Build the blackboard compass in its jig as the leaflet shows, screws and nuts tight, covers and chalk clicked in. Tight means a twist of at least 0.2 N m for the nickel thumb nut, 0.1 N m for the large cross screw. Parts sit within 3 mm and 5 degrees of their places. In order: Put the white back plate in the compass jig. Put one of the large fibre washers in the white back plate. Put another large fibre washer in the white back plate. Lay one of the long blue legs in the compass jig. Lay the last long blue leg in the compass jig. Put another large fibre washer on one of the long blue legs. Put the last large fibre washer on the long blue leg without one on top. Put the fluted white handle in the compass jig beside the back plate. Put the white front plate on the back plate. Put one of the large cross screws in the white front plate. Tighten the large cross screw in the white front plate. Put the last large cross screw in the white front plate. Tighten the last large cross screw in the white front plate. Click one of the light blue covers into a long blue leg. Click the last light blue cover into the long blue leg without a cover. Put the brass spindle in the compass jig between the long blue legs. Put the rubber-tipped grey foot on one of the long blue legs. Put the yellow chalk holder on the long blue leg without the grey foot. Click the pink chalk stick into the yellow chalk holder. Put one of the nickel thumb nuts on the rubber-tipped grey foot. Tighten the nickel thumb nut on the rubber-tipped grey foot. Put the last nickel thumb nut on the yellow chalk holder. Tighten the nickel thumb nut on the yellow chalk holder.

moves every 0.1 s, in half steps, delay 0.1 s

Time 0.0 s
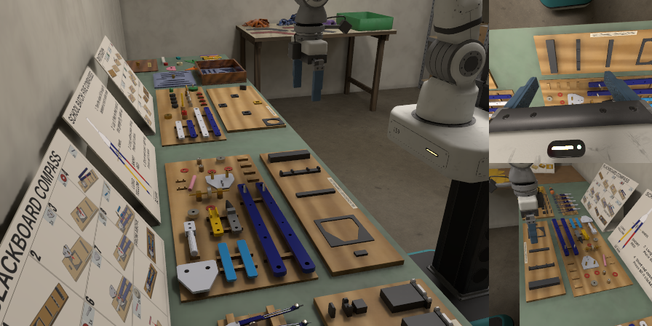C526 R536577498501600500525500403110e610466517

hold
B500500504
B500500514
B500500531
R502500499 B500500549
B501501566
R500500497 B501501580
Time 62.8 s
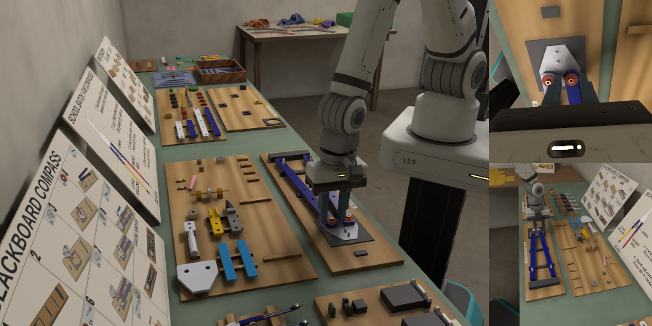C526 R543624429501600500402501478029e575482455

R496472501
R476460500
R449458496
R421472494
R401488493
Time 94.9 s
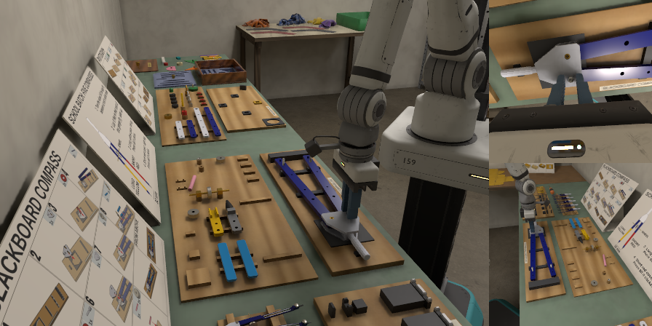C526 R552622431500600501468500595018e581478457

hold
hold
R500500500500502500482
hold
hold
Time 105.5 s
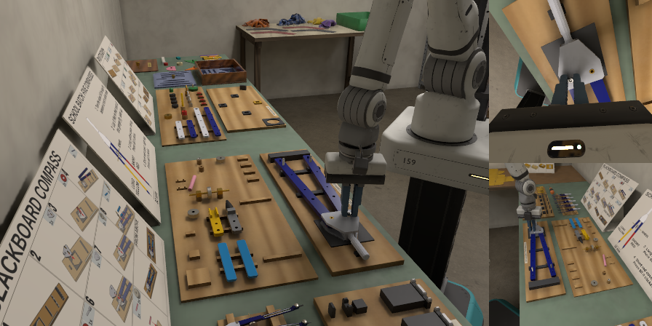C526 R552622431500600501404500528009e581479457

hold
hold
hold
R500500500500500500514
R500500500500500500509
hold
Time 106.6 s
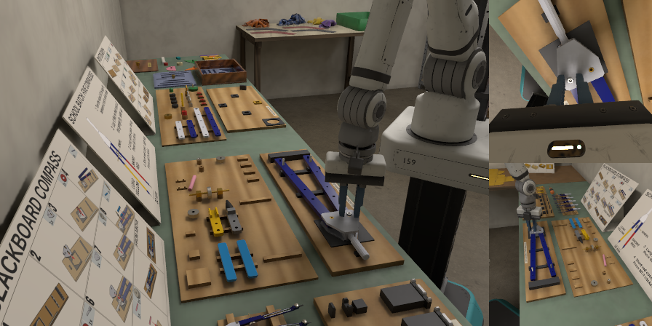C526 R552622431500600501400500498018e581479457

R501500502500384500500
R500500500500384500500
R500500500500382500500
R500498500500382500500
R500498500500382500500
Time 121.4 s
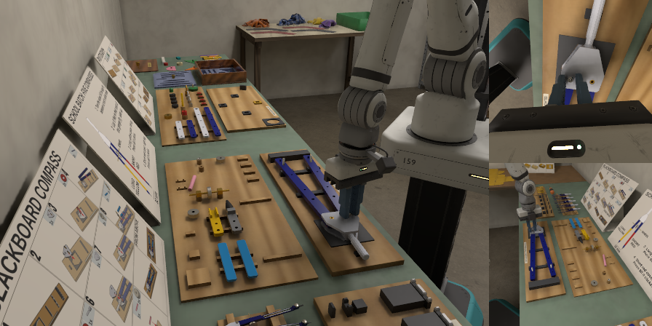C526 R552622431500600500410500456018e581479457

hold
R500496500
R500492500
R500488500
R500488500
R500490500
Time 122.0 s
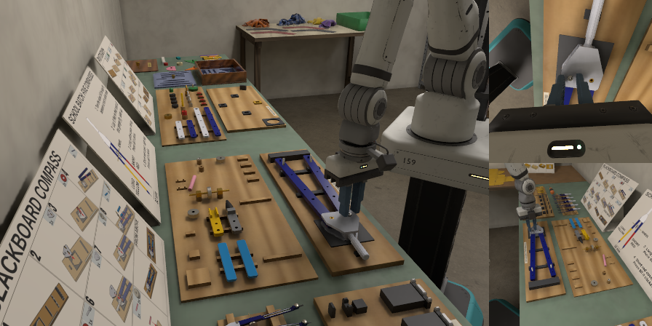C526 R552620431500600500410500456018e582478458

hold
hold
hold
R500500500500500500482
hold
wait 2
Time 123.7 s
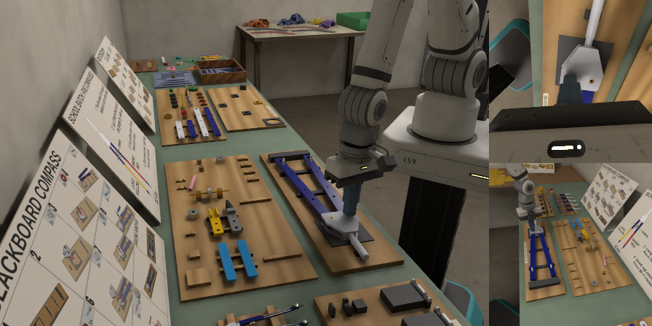C526 R552622431499600500408499461000e581478457

R501530502500542497500
R501530502500554497500
R501530502502560499500
R501530502502562499500
R501530502502560499500
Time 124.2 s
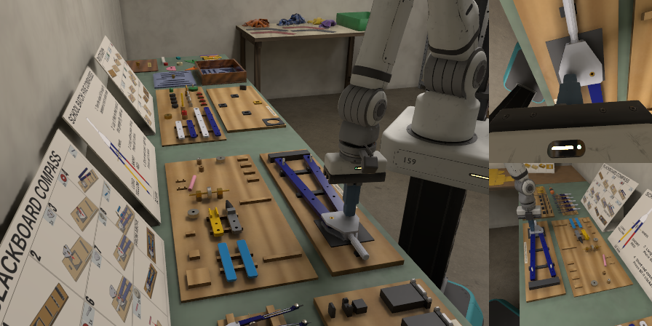C526 R551622431499600500400499502000e581478457

R501530502500552497500
R501530502500538497500
R503530500502520499500
hold
hold
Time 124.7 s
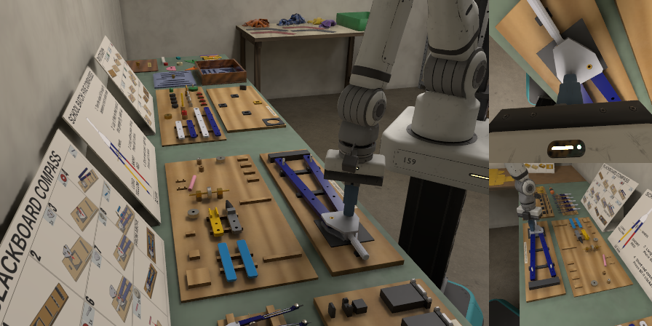C526 R551622431499600500404499529000e581479457

hold
R503522500
R503512500
R503498500
R503484500
R503476500
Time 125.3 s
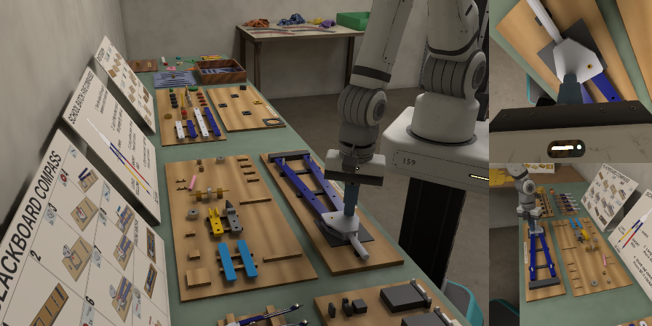C526 R552621431500600501404500529000e582478458

R500478500
R500488500
hold
hold
hold
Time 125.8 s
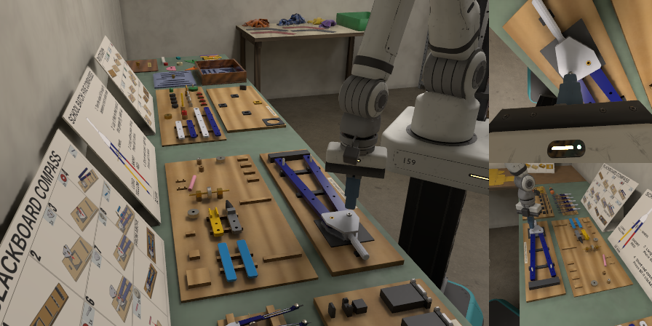C526 R552617431500600501404500529000e584476460

R492496507500494500520
R482490516500486500500
R464490531500470500500
R448494547500458500500
R438500556500450500500
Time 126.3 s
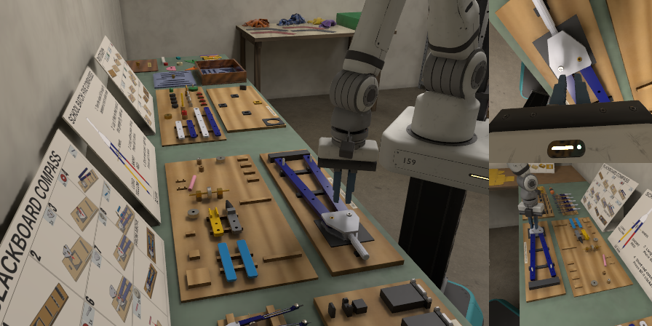C526 R545616437500600500401500510020e582475464

R435500562500446500500
R433500563500444500500
R432500562501444502500
R433502560501442502500
R433500560501442502500
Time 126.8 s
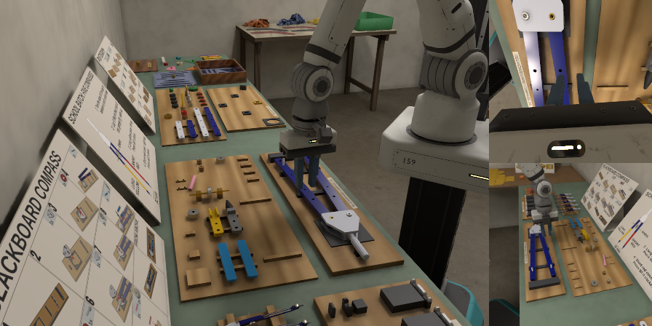C526 R526616455501600500410500457020e573478472

R432500562500444500500
R433500563500444500500
R433500563501444502500
R433500563501444502500
R433500560501442502500
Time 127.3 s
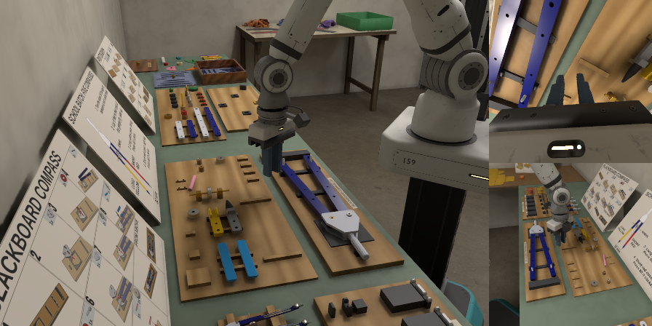C526 R510616469501600500438500421020e564482481

R432500562500442500500
R432500562500444500500
R432500562501444502500
R433500560501444502500
R435500562501444502500
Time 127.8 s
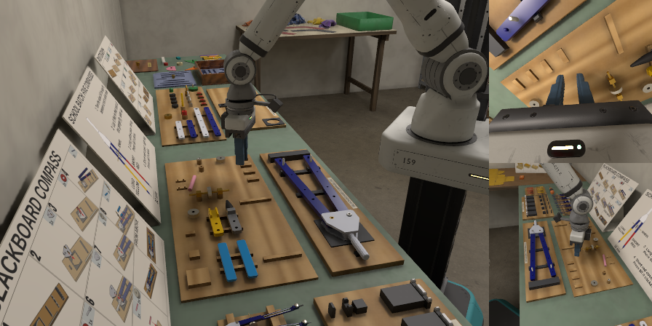C526 R492616485501600499485500401020e555488489

R433500563501444502500
R432500562501442502500
R433500560500442500500
R433502560500444500500
R438506559501448502500
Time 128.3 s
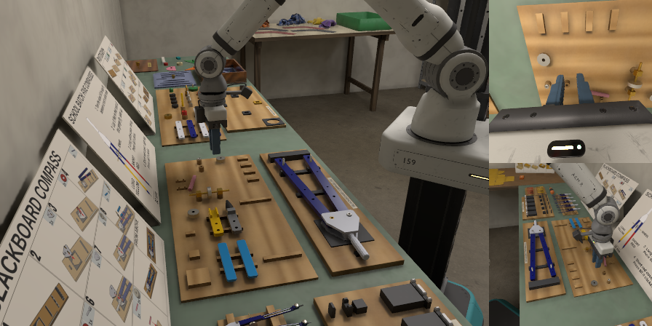C526 R475616501501600499535499406020e546497497

R444512551501454502500
R461518534501468502500
R480522517500484500500
R494516505500494500500
hold
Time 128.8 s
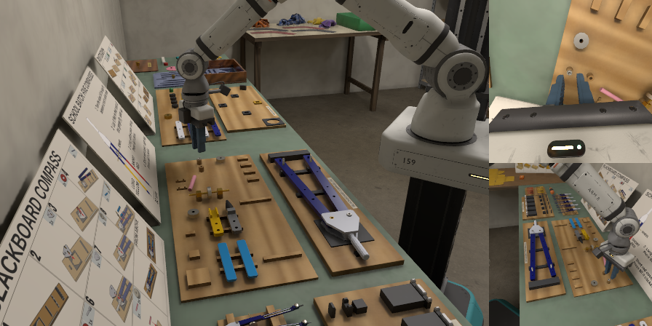C526 R466620509501600500557499418020e540505502

hold
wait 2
R498512501
R498524501
R498532501
R499528498
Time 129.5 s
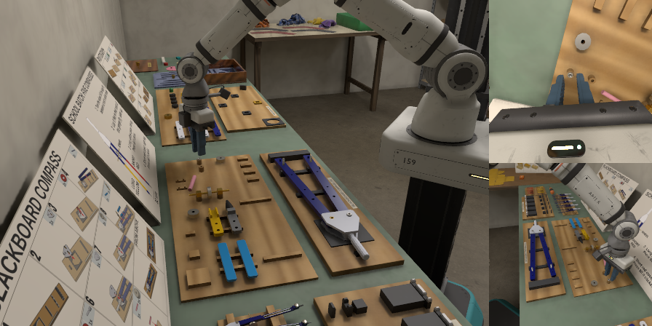C526 R466624509501600500557499418020e538508502

R500518500
hold
hold
hold
R500498500500500500480
hold
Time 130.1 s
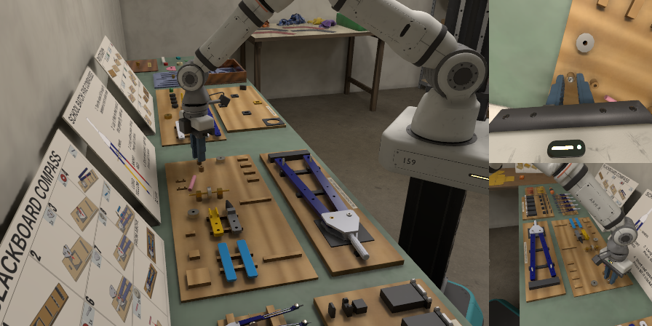C526 R466627509501600500557499418020e537509502

hold
hold
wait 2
R500496500
R500486500
R500474500
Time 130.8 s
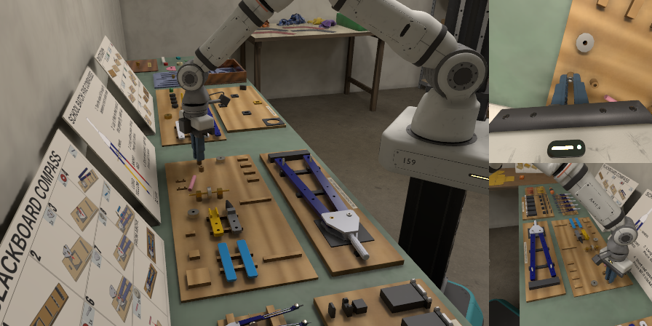C526 R466625509501600500557499418009e538508502

R500464500
R508456493500492500500
R520446480500480500500
R535452461500462500500
R552474444500446500500
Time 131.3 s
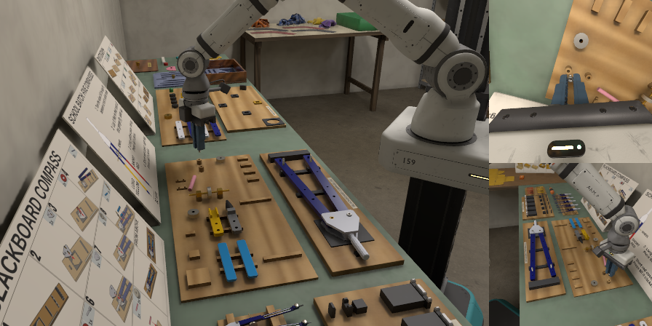C526 R468615507501600500565499424009e544500499

R561494436500436500500
R566500432500432500500
R566500432500430500500
R563500432500430500500
R563500432499432498500
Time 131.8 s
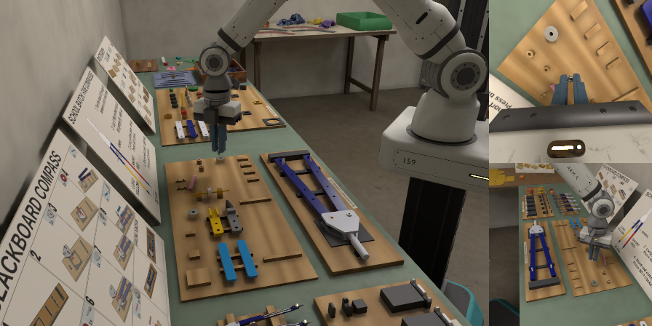C526 R484613490500600500596500473009e553490491

R564500434499432498500
R564498434500432500500
R563498432500432500500
R565500431500430500500
R564500434499430498500
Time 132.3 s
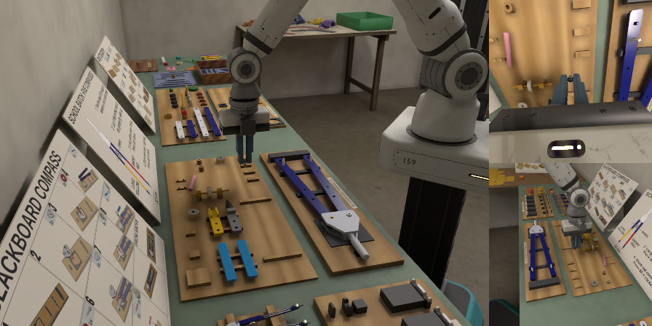C526 R503613471500600500591500541009e562483482

R564500434500432500500
R564500434500432500500
R564500434500432500500
R564498434499432498500
R563498432499432498500
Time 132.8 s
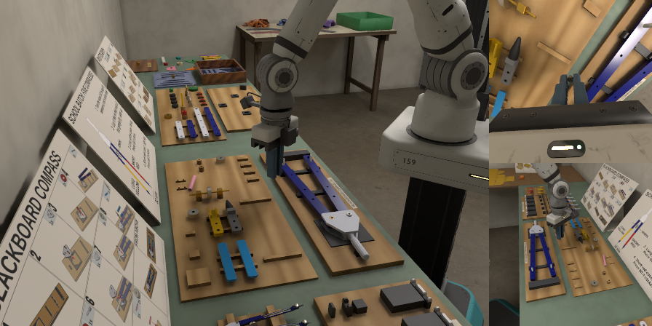C526 R518613455500600501556499583009e570479473

R563500432499432498500
R564500434500430500500
R564500434500430500500
R563502435499434498500
R558510439499438498500
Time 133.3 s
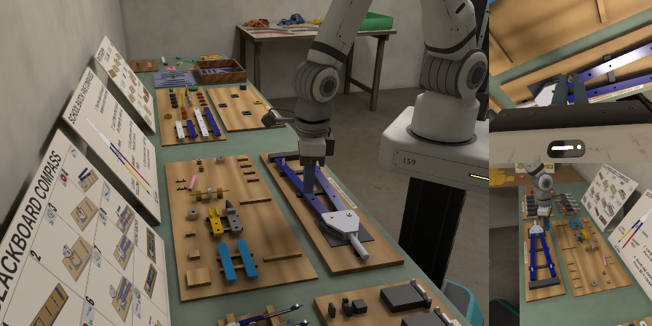C526 R535613438500600501496499600009e579477464

R544518454499452498500
R526524475500474500500
R509522489500490500500
hold
R500502500
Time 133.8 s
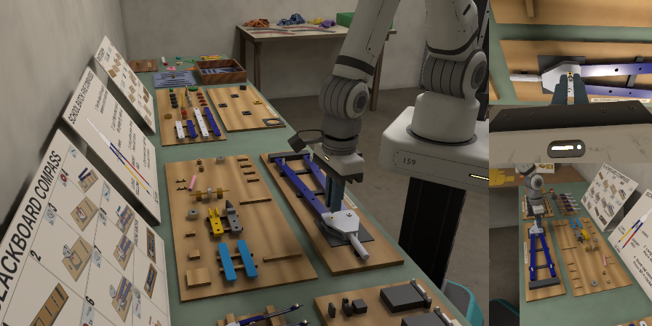C526 R542618429500600501467499594009e579479458

hold
hold
R500506500
R500512500
R500512500
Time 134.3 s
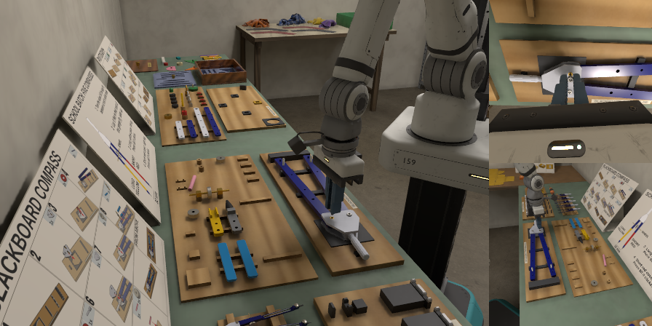C526 R543619429500600501467499594009e578479458

R500508500
R500510500
R500512500
R500510500
hold
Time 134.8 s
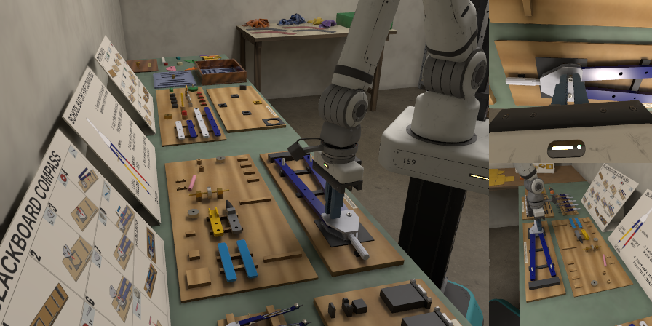C526 R542621429500600501467499594009e577481457

hold
R500502500500546500500
R500502500500594500500
R500502500500616500500
R500502500500618500500
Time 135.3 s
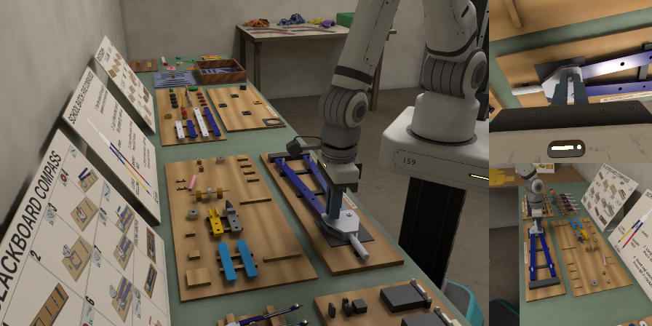C526 R542621429500600501509499600009e577481457

R500502500500618500500
R500502500500620500500
R500502500498620501500
R500502500498618501500
R500502500500618500500
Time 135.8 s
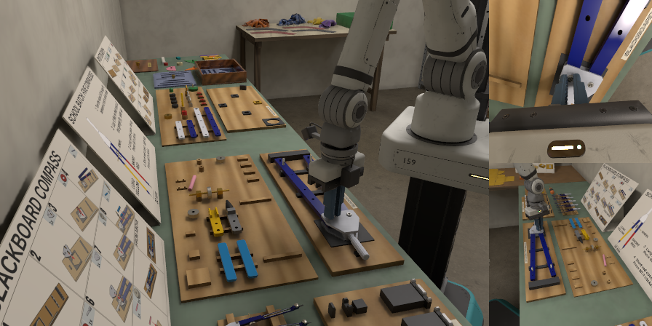C526 R542621429500600501591500542009e577481457

R500502500499620498500
R500502500500620500500
R500502500500618500500
R500502500500618500500
R500502500499618498500
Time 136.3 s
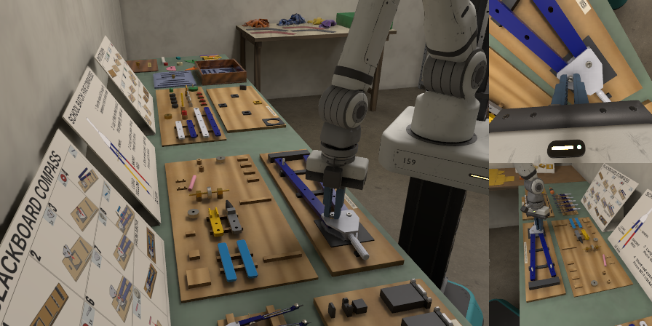C526 R542621429500600501581500441009e577481457

R500502500500618500500
R500502500500620500500
R500502500500620500500
R500502500498618501500
R500502500498618501500
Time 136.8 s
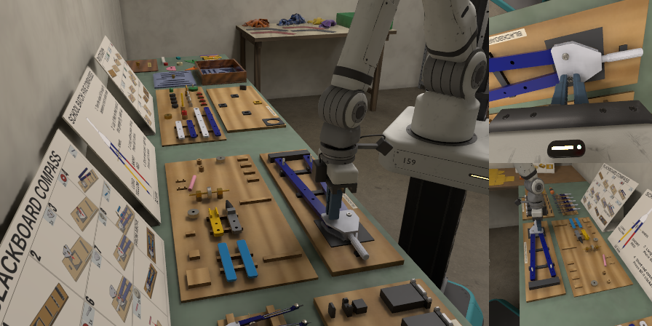C526 R542622429501600501488501401009e577481457

R500502500500618500500
R500502500500618500500
R500502500500620500500
R500502500498620501500
R500502500498618501500
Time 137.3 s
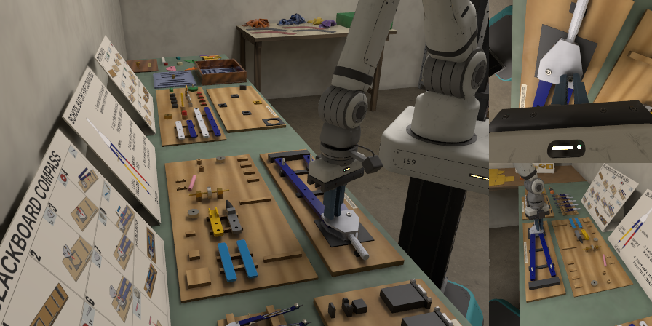C526 R542622429500600501408501461009e577481457

R500502500500618500500
R500502500500612500500
R500502500500572500500
R500502500500528500500
hold
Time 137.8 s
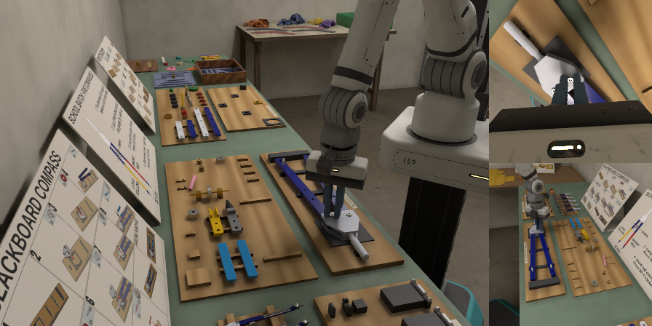C526 R542622429500600501410500543009e577481457

hold
R500502500500500500514
R500502500500500500509
hold
hold
R500500500500492500500
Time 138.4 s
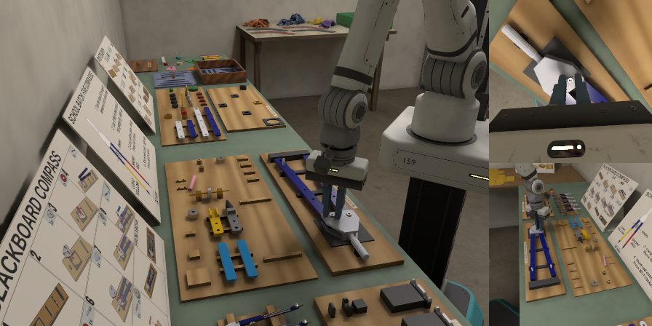C526 R542622429500600501410500543018e577481456

R501498502500454500500
R500498500500410500500
R500498500500388500500
R500498500500384500500
R500500500499382498500
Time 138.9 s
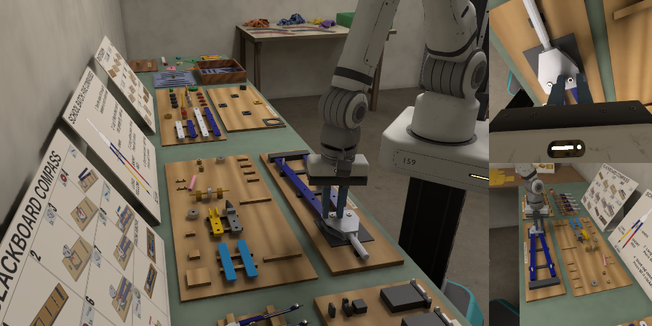C526 R542622429500600501402500482018e577481457

R500500500499382498500
R500500500500382500500
R500500500500382500500
R500500500500382500500
R498500501500384500500
